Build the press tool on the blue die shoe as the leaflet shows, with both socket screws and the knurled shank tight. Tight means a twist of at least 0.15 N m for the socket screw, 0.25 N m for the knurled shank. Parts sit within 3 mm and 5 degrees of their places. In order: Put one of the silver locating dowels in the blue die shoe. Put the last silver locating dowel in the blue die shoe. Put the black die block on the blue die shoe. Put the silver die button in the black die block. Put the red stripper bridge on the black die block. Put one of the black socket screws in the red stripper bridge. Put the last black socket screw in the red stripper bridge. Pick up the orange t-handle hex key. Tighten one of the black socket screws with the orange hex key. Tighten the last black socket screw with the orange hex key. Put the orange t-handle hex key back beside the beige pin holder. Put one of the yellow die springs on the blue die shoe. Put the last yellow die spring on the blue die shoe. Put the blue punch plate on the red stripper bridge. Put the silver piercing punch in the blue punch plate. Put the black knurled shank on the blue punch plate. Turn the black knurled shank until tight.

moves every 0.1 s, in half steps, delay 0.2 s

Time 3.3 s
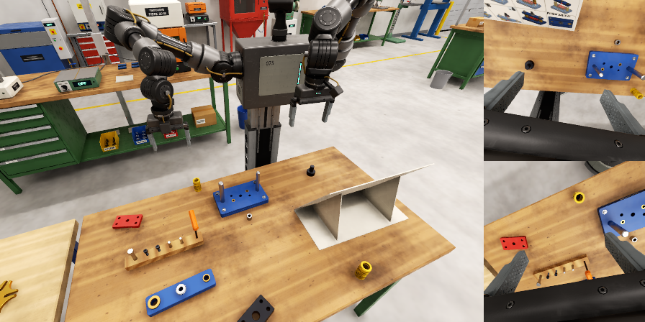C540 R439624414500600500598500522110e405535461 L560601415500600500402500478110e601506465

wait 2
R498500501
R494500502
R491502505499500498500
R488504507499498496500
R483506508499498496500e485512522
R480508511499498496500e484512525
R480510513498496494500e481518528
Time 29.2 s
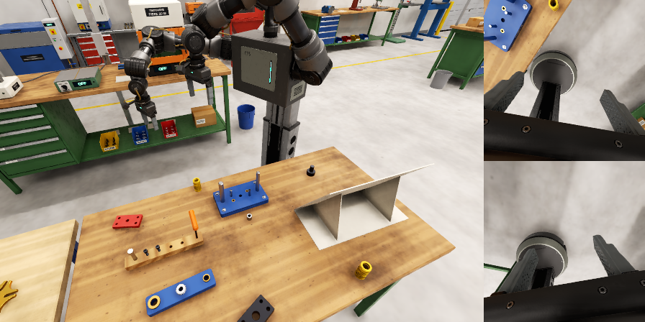C540 R384653509500600500428500569080e397563569 L458601470500600500432500573110e519506461

B493501438
R502500496 B494501444
B495500451
B495500456
L502500496 B495500462
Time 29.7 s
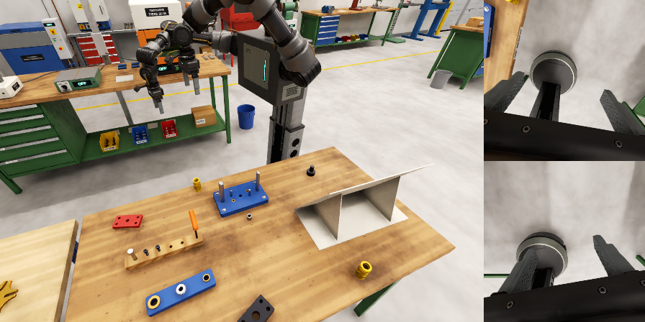C540 R383653550500600500446500584080e410563604 L446601495500600500451500587110e504506472

R500500497 B496500469
B498500476
B499500484
R499500496 L499500496 B499500491
B503500501
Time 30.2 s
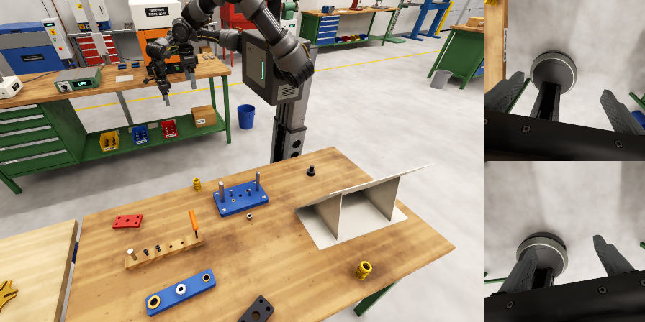C540 R387653571500600500457500590080e418563619 L443601509500600500462500592110e498506477

R500498497 B512500513
B524501527
R494502492 L494504492 B536502540
R491506489 L490506487 B546502551
R491506489 B554503557
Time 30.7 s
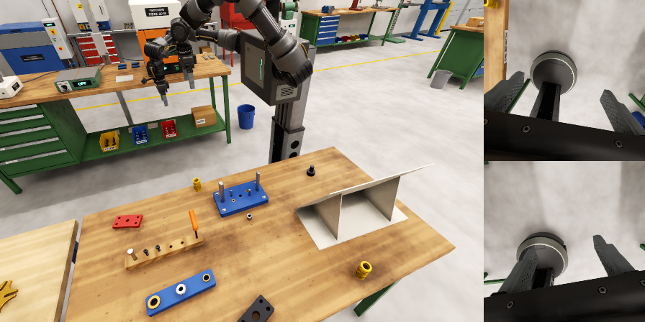C540 R380652560499600499452500588080e405563605 L440600501500600499457500590110e495506470

R498502494 B560504565
B562504568
L503500495 B560504565
B557503563
B551503556
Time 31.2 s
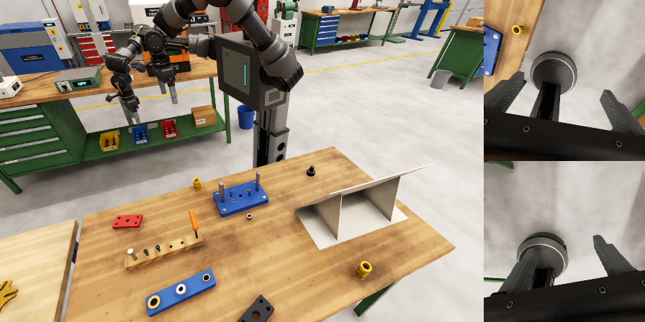C540 R354654504500600500433500574080e368563552 L426601460500600500437500578110e488506443

B541502547
R504496505 B530502534
L506496511 B519501520
R506494511 B508501508
R501496512 L503496513 B501501506
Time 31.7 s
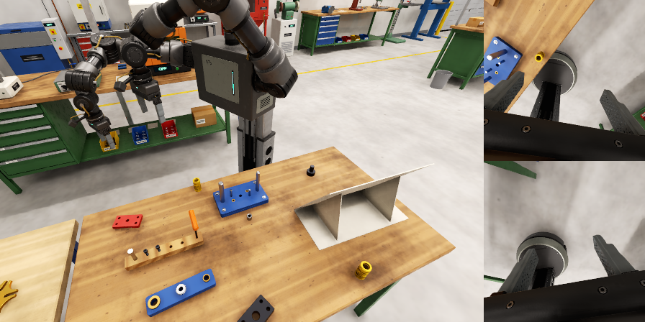C540 R344654458500600501421500561080e351563515 L423602428500600501424500565110e487506425

B500501514
B501501524
B503501532
R503500490 L503502488 B504501538
R502500493 B505501543
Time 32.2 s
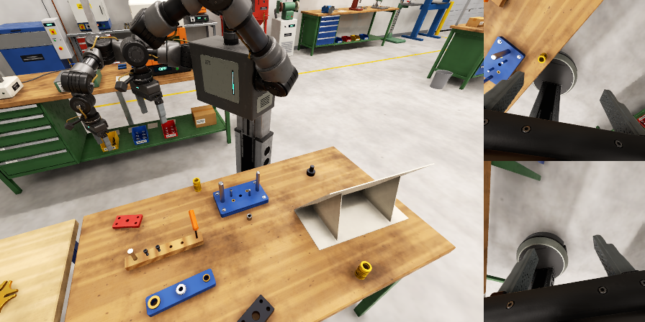C540 R346653451500600500418500557080e350563505 L426601425500600500421500562110e491506424

B505501549
R502498503 B505501555
B506501560
R503500498 L503500498 B507501567
B507501570
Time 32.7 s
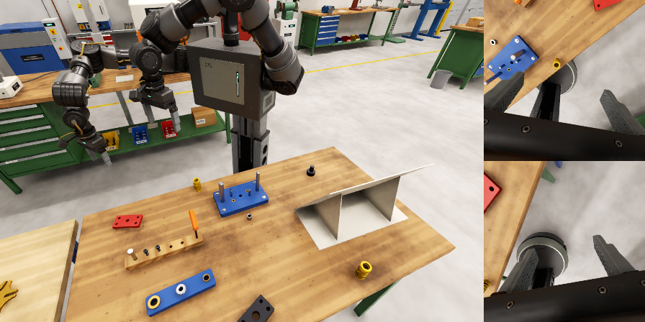C540 R359653421500600500409500541080e352563473 L442601410500600500411500546110e507506421

R502500496 B507501574
B508501577
B508501579
B508502581
R503500500500498500500 B508502583
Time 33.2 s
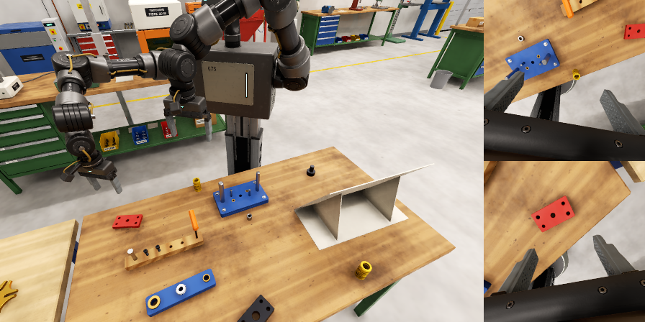C540 R387653380500600500401500514080e367563428 L470601393500600500402500519110e530506422

B508502582
L503500500 B508502582
B508502581
B507502578
R498498501 B507502574
